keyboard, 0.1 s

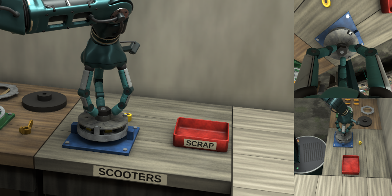R -73 412 979, 2 100 -8, 29 -8 -95, 36, tips 0 -27 152, 23 13 152, -22 13 152. Base. Camera 489, 2 37 93, 100 -5 0

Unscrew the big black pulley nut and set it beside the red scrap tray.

> e2
